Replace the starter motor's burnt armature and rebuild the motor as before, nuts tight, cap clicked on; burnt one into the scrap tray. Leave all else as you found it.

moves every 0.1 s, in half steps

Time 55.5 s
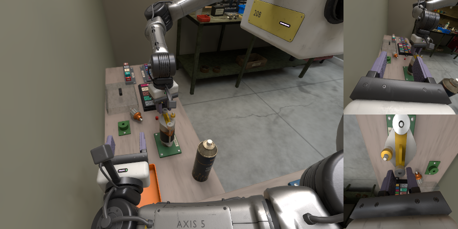C544 R494610369500600500407500462028e486551449 L474583311484500599599500516062e558553268

R513500501500616500500e516534506
R512500499500616500500e518536505
R512502497500616500500e521538500
R511502495500608500472e520536498
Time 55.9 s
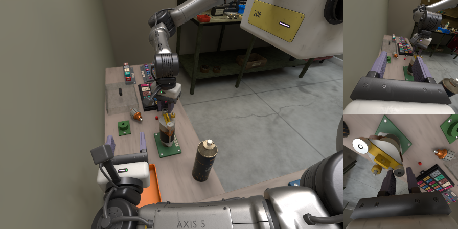C544 R496610369500600500412500548028e490559450 L474582311484500599599500516062e558553267

R507500494500570500500
R501500498500522500500
R495500504500460500500
R491500507500410500500
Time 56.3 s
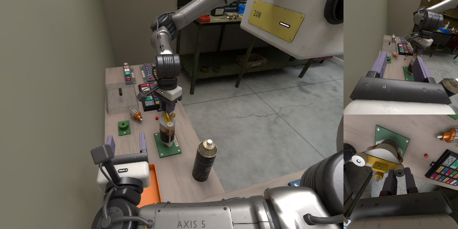C544 R497610369500600500422500562021e491561450 L474582310484500599599500516062e558553267

R489500505500388500500
R488500503500384500500
R487500499500384500500
R489500497500384500500e481458491
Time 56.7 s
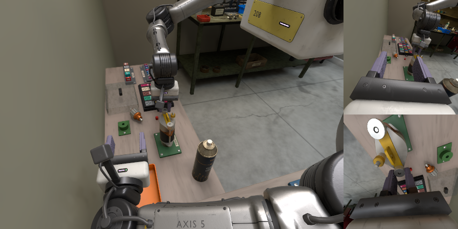C544 R494610369500600500402500481021e487553450 L474582311484500599599500516062e558553267

R490500494500384500500
R492500492500386500500
R493500490500386500500
R495500491500392500510
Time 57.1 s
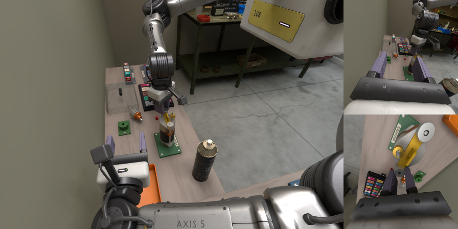C544 R492610368500600500451500413021e484545447 L474582311484500599599500516062e558553267

R498500494500428500507
R501500498500478500500
R504500505500540500500
R505498509500592500500e506518513
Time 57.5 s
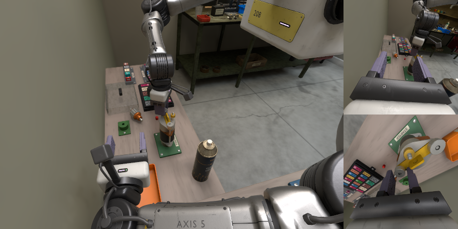C544 R492610367500600500476500403031e483544446 L474582311484500599599500516062e558553267

R505500511500612500500e507522517
R507500510500614500500
R510500507500616500500
R513500503500616500500
